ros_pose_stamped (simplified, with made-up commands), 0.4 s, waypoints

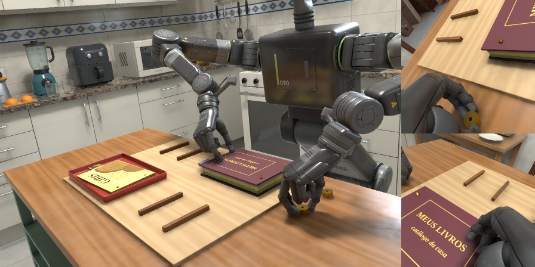R 430 -1 56, -13 45 -88, 96 28 0, 32, tips 15 14 124, 15 79 125, 6 44 74, -10 40 66, -21 39 60. L 496 290 16, 0 0 -100, -78 63 0, 17, tips 15 -31 123, 24 -64 125, 6 -63 124, -10 -40 60, -21 -40 54. Base. Camera 1058 671 395, -61 -74 -29, -75 65 -12
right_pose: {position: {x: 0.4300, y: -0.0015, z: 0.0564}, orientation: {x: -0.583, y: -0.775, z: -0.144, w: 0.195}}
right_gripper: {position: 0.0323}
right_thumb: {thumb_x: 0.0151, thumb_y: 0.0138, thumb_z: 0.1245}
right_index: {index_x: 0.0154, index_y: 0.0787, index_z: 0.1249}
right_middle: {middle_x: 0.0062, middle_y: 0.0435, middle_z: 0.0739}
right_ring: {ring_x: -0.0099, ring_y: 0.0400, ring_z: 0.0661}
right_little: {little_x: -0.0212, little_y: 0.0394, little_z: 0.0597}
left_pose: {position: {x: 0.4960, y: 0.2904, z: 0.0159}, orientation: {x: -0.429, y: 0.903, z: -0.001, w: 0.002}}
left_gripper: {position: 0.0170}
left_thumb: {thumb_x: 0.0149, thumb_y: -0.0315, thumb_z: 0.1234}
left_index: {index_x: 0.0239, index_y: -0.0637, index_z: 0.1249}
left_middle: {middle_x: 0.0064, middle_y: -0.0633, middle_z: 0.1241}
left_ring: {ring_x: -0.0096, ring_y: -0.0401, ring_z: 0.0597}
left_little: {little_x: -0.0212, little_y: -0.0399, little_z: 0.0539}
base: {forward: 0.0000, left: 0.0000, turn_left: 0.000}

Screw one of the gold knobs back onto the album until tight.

right_pose: {position: {x: 0.4294, y: -0.0018, z: 0.0525}, orientation: {x: -0.584, y: -0.775, z: -0.144, w: 0.193}}
right_gripper: {position: 0.0293}
right_thumb: {thumb_x: 0.0116, thumb_y: 0.0174, thumb_z: 0.1239}
right_index: {index_x: 0.0147, index_y: 0.0797, index_z: 0.1251}
right_middle: {middle_x: 0.0062, middle_y: 0.0435, middle_z: 0.0740}
right_ring: {ring_x: -0.0099, ring_y: 0.0399, ring_z: 0.0660}
right_little: {little_x: -0.0218, little_y: 0.0392, little_z: 0.0589}
left_pose: {position: {x: 0.4959, y: 0.2904, z: 0.0270}, orientation: {x: -0.429, y: 0.903, z: -0.001, w: 0.001}}
left_gripper: {position: 0.0021}
left_thumb: {thumb_x: 0.0159, thumb_y: -0.0428, thumb_z: 0.1197}
left_index: {index_x: 0.0229, index_y: -0.0579, index_z: 0.1230}
left_middle: {middle_x: 0.0063, middle_y: -0.0596, middle_z: 0.1224}
left_ring: {ring_x: -0.0096, ring_y: -0.0411, ring_z: 0.0573}
left_little: {little_x: -0.0213, little_y: -0.0412, little_z: 0.0514}
base: {forward: -0.0001, left: 0.0000, turn_left: 0.000}
